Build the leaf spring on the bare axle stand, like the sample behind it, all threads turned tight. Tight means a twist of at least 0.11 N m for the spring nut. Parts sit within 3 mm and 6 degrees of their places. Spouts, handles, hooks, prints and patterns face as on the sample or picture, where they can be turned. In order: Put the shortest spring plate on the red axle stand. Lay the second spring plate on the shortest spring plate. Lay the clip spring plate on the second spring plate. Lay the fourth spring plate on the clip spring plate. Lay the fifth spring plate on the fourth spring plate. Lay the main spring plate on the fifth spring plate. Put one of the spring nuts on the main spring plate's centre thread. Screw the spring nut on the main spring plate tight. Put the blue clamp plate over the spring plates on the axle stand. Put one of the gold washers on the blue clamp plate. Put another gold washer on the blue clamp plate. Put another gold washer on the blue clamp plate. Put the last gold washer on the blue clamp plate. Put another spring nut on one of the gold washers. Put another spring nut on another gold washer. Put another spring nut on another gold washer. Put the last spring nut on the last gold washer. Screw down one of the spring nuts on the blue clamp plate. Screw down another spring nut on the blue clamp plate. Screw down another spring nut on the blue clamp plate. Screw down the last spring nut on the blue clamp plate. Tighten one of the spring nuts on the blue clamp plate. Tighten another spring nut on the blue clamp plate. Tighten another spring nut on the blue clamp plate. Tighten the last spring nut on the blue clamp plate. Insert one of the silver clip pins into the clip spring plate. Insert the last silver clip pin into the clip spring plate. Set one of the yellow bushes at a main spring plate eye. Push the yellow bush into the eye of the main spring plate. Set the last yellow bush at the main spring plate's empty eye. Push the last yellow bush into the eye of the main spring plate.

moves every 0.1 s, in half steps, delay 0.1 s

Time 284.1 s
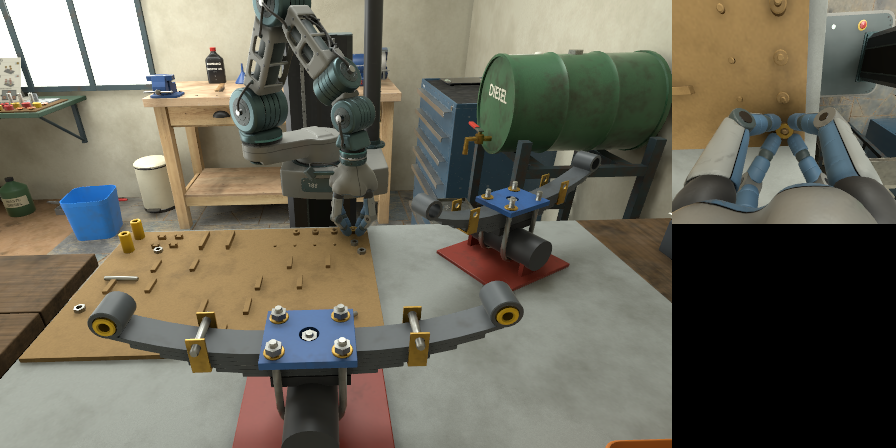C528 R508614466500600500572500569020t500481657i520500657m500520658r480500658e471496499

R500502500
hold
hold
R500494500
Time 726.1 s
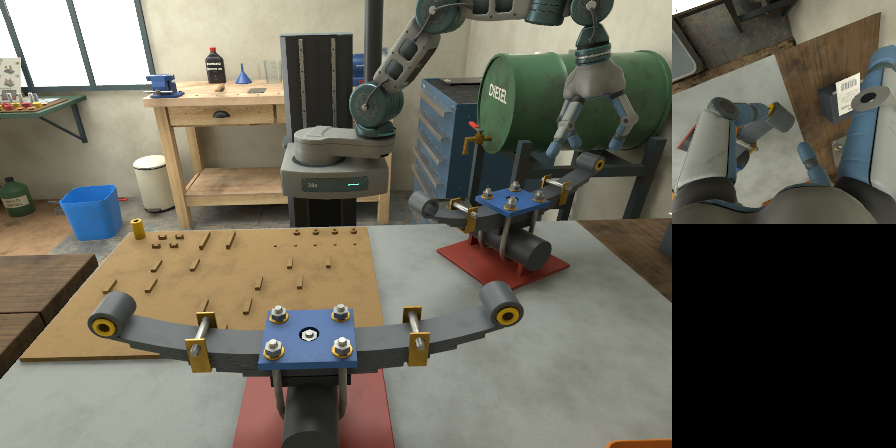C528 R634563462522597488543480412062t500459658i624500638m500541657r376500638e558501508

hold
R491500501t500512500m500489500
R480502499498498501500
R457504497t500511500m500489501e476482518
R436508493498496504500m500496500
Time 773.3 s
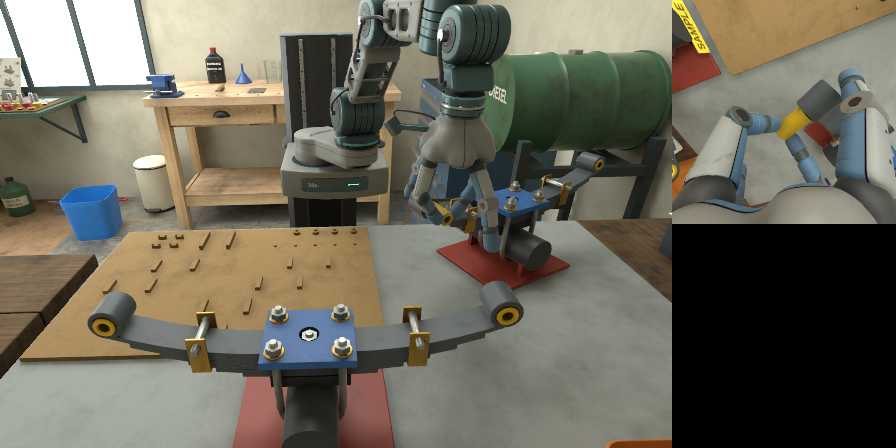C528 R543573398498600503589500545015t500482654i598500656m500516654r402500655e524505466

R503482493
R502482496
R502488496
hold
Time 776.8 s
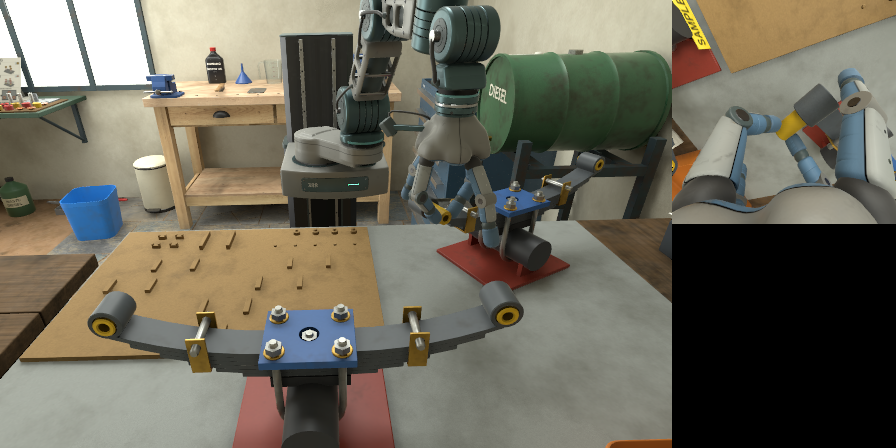C528 R543573401500600499588500548015t500482654i598500656m500516654r403500656e525502471

R498500501
R500500500
hold
R498500501
hold
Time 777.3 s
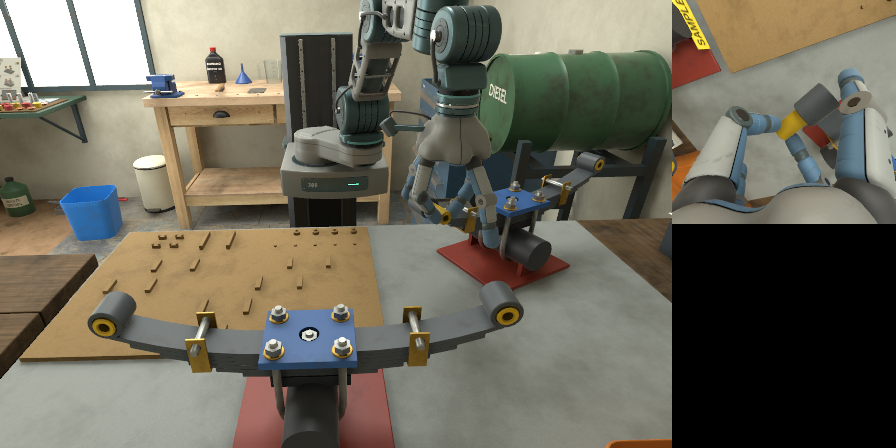C528 R543573400500600500588500548015t500482654i598500656m500516654r403500656e525503471

hold
R499500498
R501500497
hold
R501500497
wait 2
R500500500t500514493m500477486
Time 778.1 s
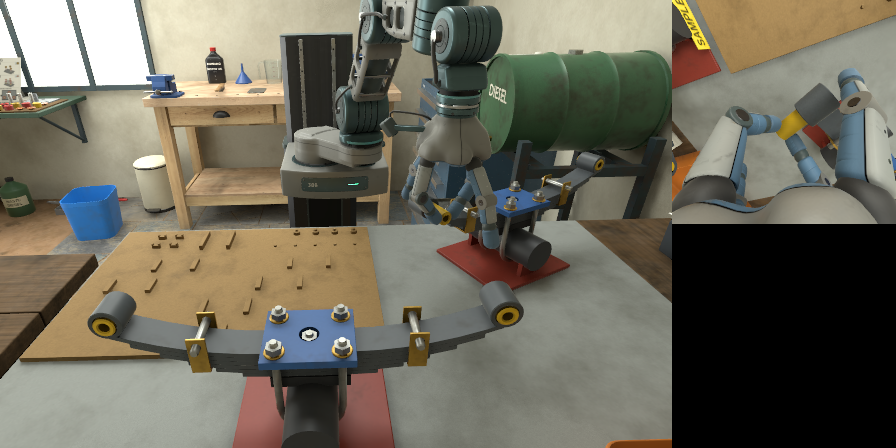C528 R543573400500600500588500548015t500482654i598500656m500516654r403500656e525503470

Rt500499500m500499500
Rt500498500m500502500
R500500500500498500500t500496500m500504500
Rt500492500i507500496m500510500r492500496
Rt500489502i515500491m500513502r483500490
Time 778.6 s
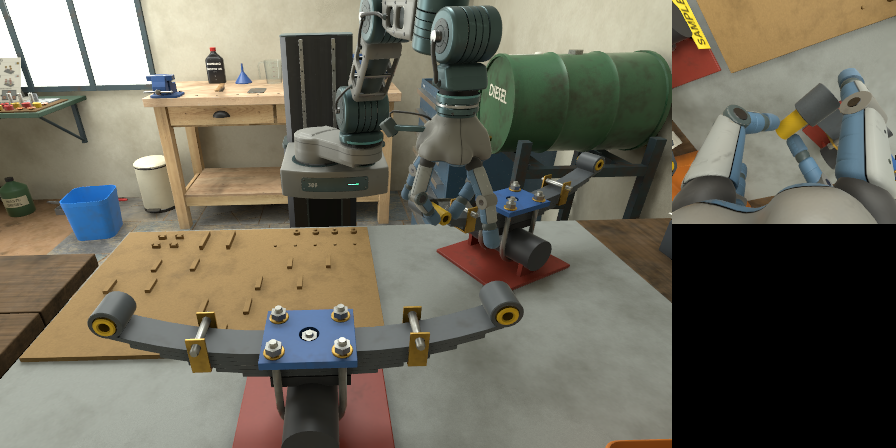C528 R543573400500600500588500548022t500478655i598500656m500519655r403500656e525503470

Rt500492502i520500487r482500489
R498500501i516500489r483500488
Rt500493501i512500491m500509501r487500491
R500494500t500481501i508500493m500519501r491500493
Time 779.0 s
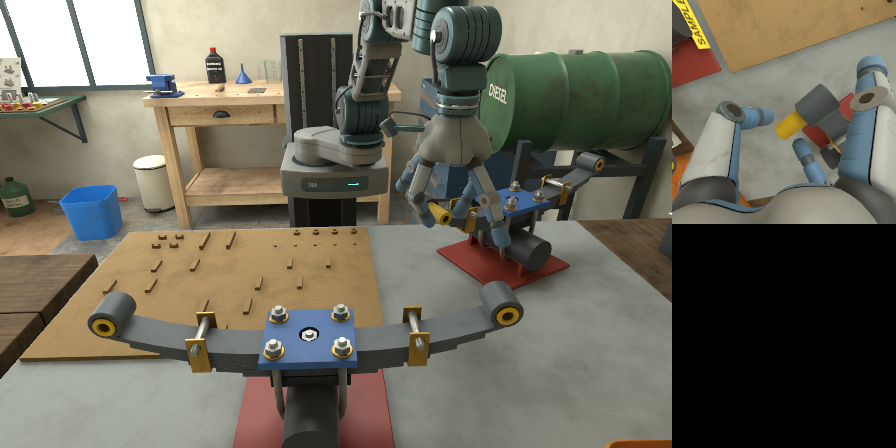C528 R543573400500600500588500548045t500468657i618500643m500532657r382500643e525503470

R500484500504502502500t500475501i506500495m500525501
R500472500508506505500r498500498
R499466498509510506500r499500499
R498474501508520505500
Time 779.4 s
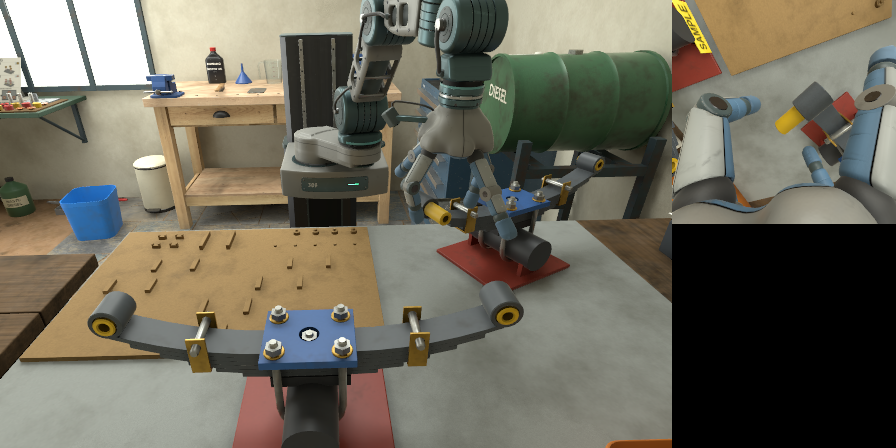C528 R543569400498600503589500546090t500445658i624500638m500554658r376500639e525504469

R498486504505530504500e476498477
R497492507503536505500e449498476
R493494507503542505500e435500477
R494494509503548505500e444506479
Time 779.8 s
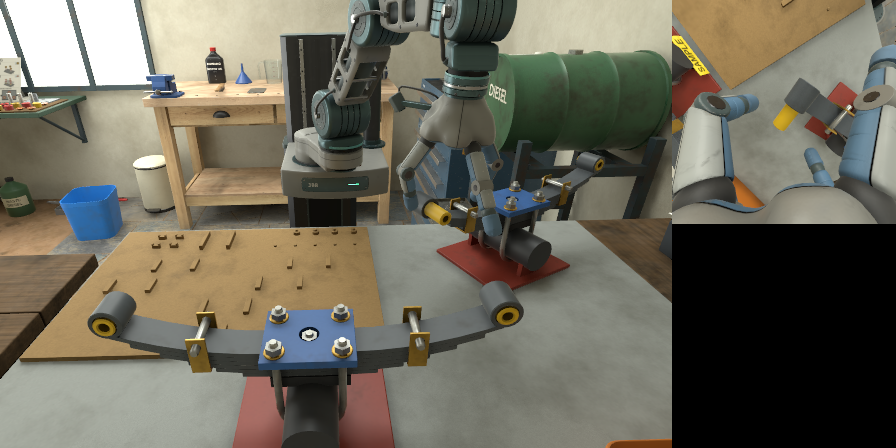C528 R542566401496600507597502524094t500443658i624500638m500557658r376500638e520504463

R498492508504552507500e465514479
R498492504503552508500e487512484
R496494500503554508500e499510491
R496496505501554509500
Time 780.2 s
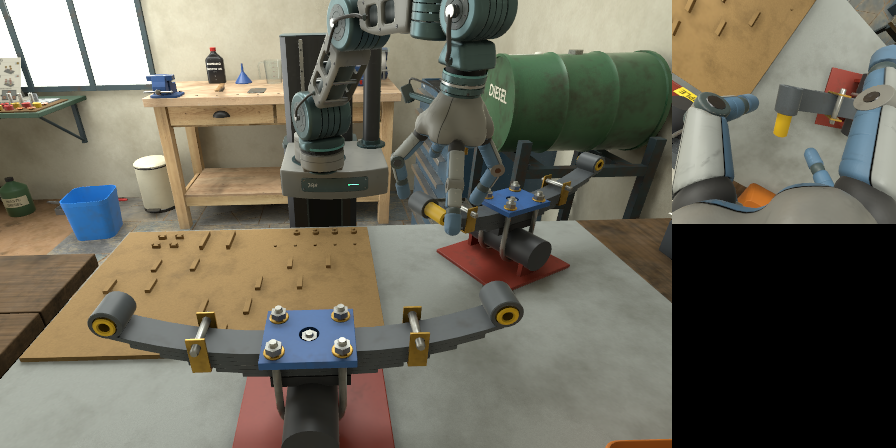C528 R541565404494599511599507486094t500443658i624500638m500557658r376500638e511505460

R497498507501554509500
R495498508501554509500
R495498508501554509500
R497498509499552510500
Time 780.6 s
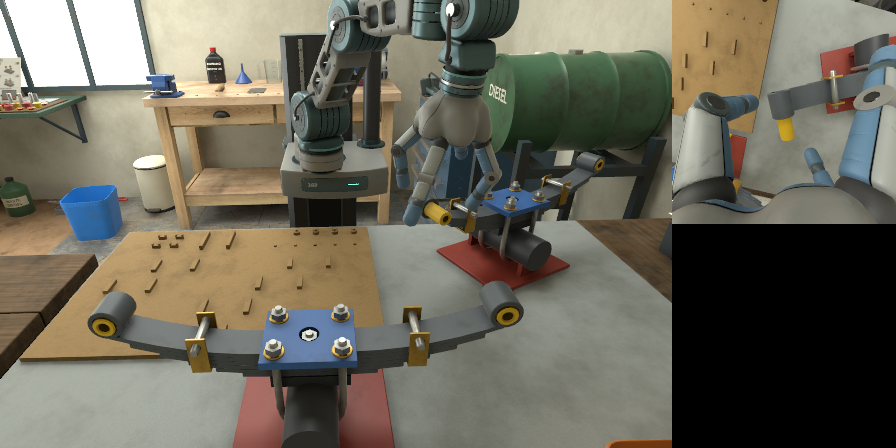C528 R540565405493599514584514447094t500443658i624500638m500557658r376500638e511506459

R494498509499552510500
R495500508501550509500
R497500507501542509500
R499500506500534507500
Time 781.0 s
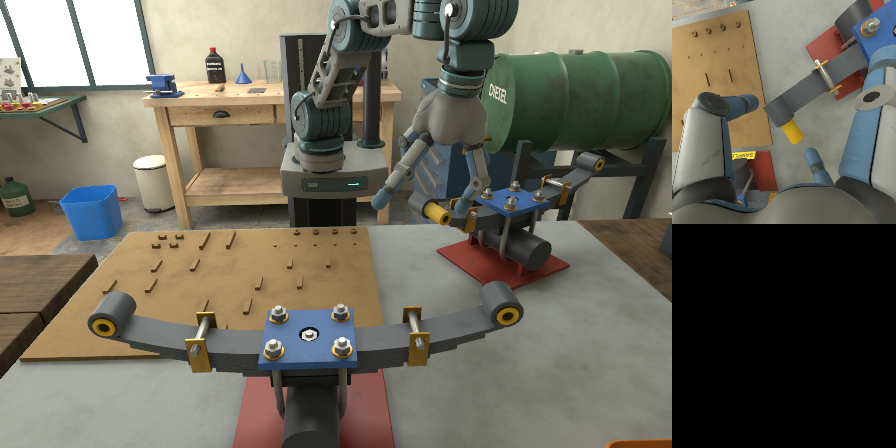C528 R539565407492598517557519420094t500443658i624500638m500557658r376500638e511506459

R497498502500522504500
R498498501499510503500
R500500500499504503500
hold
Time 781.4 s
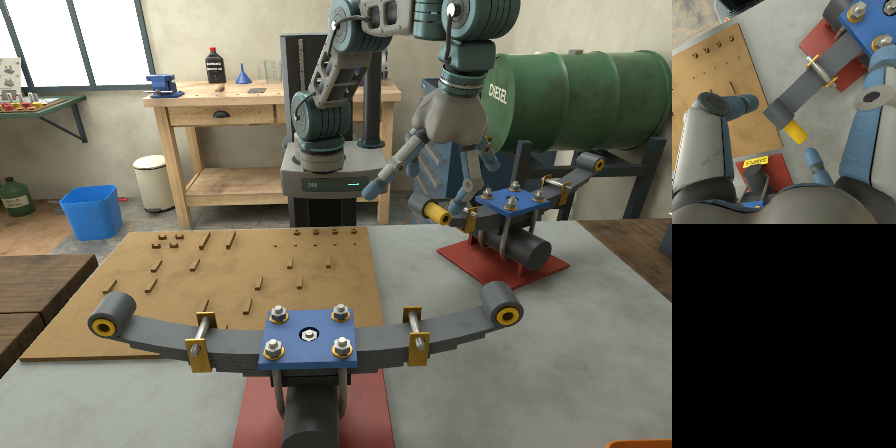C528 R539564408490598518544521413094t500443658i624500638m500557658r376500638e511506459

hold
hold
hold
R500502500
R500516500502500499500
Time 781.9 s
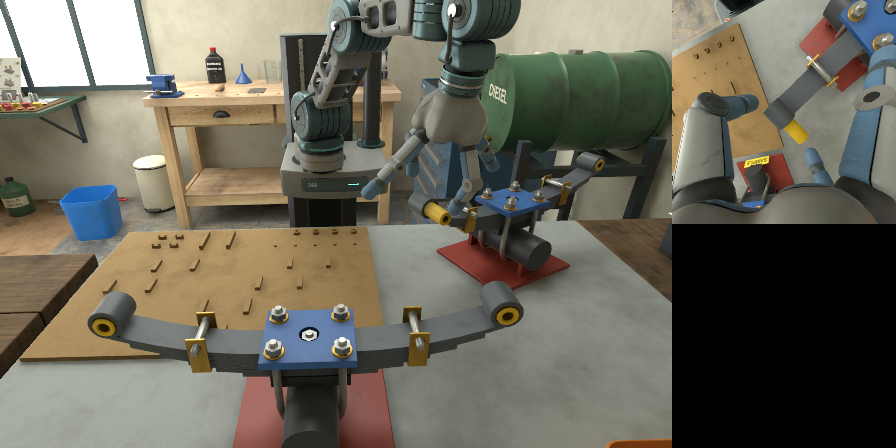C528 R539564408490598518544521413094t500443658i624500638m500557658r376500638e511506459

R501530497503500501500
R501532497
R499526498
R498514501
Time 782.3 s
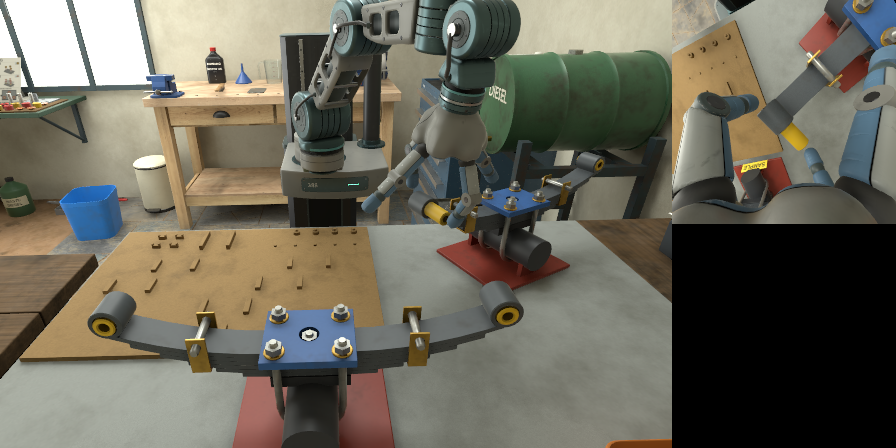C528 R539570407490597520544522413094t500443658i624500638m500557658r376500638e512507458

hold
hold
R498500501
hold
hold
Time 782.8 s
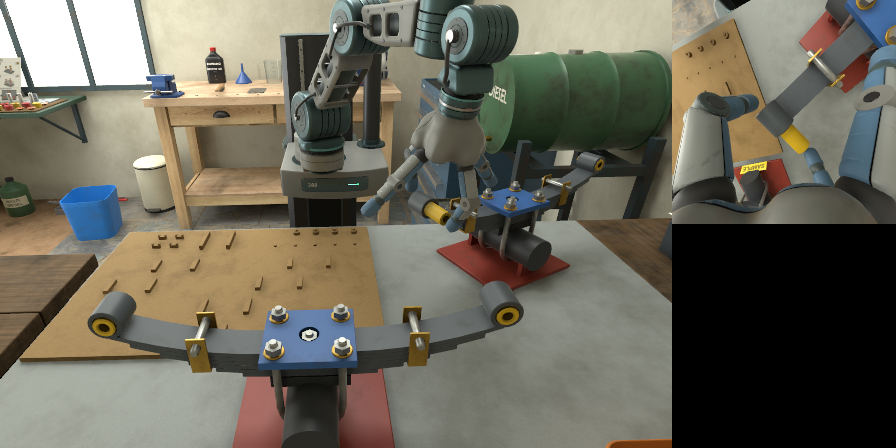C528 R539571407490598520544522413094t500443658i624500638m500557658r376500638e512507458

Rt500505500m500495500
hold
Rt500505500
Rt500505500m500495500
Rt500505500m500495500
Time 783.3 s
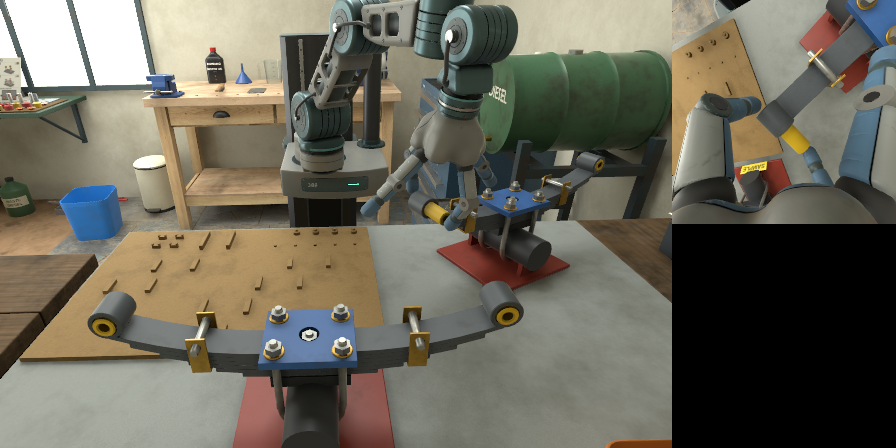C528 R539571407490598520544522413086t500448658i624500638m500553658r376500638e512507458

Rt500506500m500495500
Rt500500499m500495500
Rm500494500
Rt500505499m500495499
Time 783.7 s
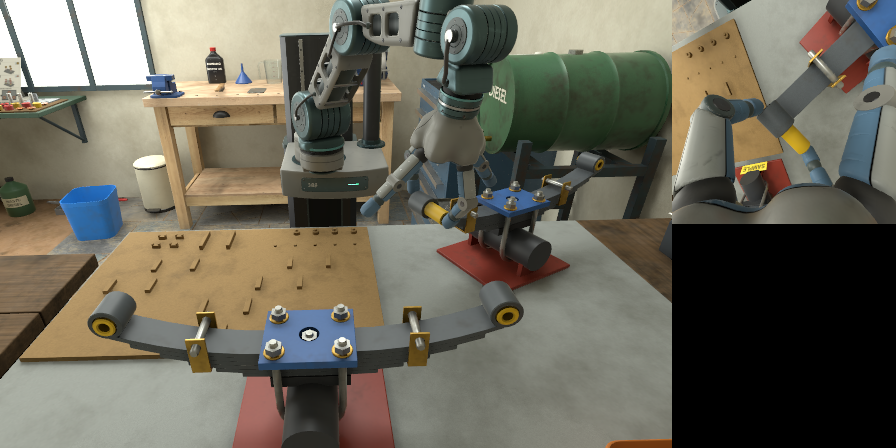C528 R539571407490598520544522413078t500450657i624500638m500547658r376500638e512507458

Rt500514497i496500504m500484496r502500502
Rt500524494i493500506m500471490r505500504
Rt500529491m500462485r507500506
Ri493500505m500463485r507500506
Rt500528491i493500505m500463485r507500505
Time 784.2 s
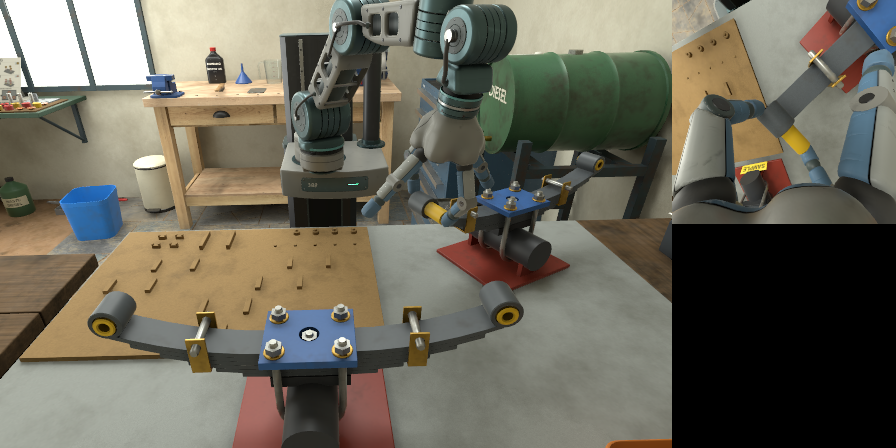C528 R539571407490598519544522413072t500453657i619500643m500544657r380500642e512507459

Ri493500505r507500505
Ri493500505r507500505
Rt500523493i493500505m500467487r507500505
Rt500520494i493500504m500466486r507500505
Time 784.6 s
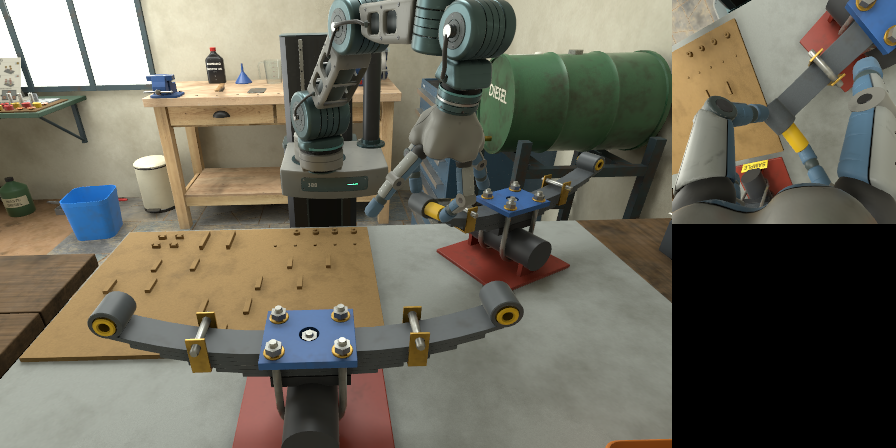C528 R538570407490598519544522413059t500462655i611500648m500540656r388500648e511507458

Rt500521493i493500504m500465485r506500504
Ri494500503r503500502
Ri493500503r500500499
Ri494500503r499500499
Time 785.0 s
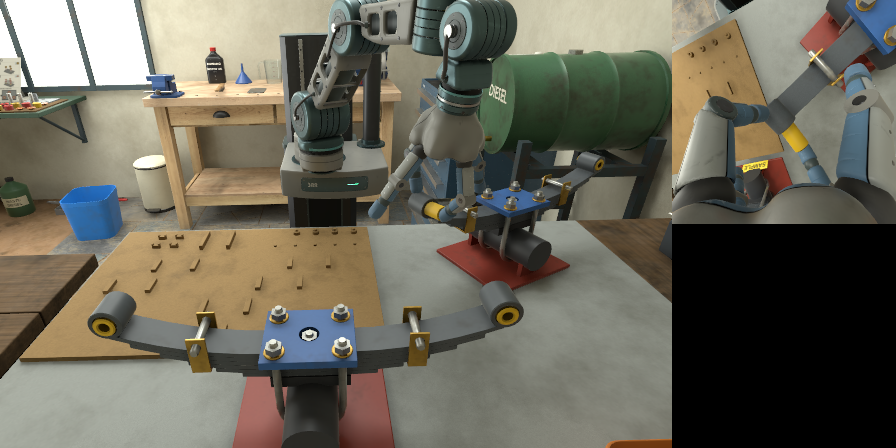C528 R538570407490598520544522413059t500461655i603500653m500540656r395500653e511507458

Rr501500500
Rr505500502
Rr505500503
Rr505500503
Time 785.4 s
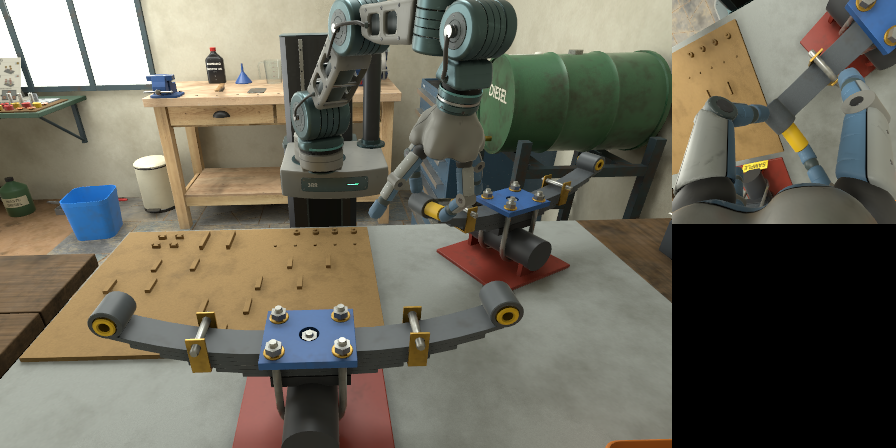C528 R538570407490598520544522413059t500461655i598500656m500539656r396500653e511507458

Rr505500502
Rr502500501
Rr501500500
Rr501500500
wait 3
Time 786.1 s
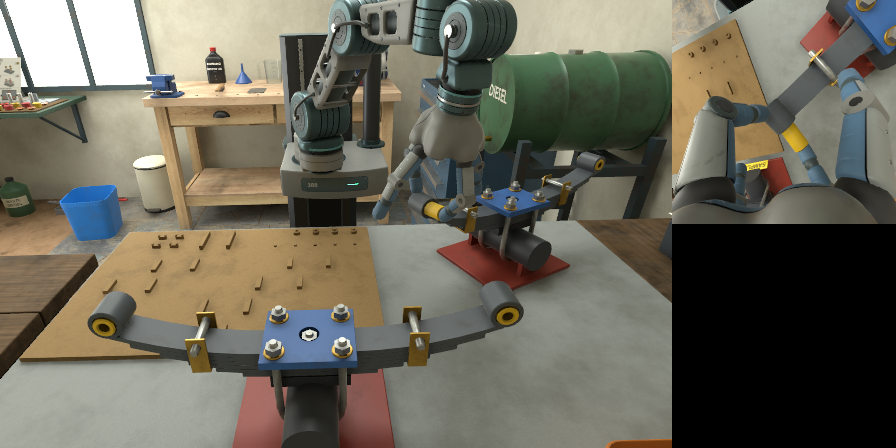C528 R538570407490598520544522413058t500461655i598500656m500539656r403500656e511507458

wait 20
R504510502
R503510505
R503510508
R503510508
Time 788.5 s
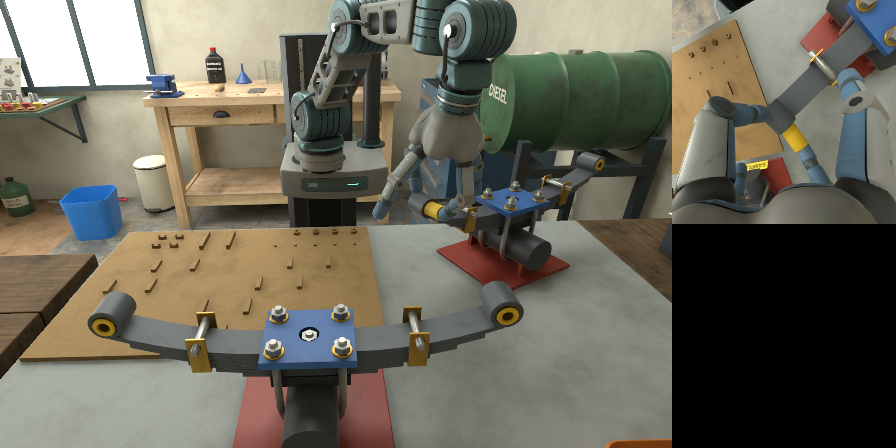C528 R538570407490598519544522413058t500462655i598500656m500539656r403500656e511507458

R503510508
hold
R503510505503500501500
hold
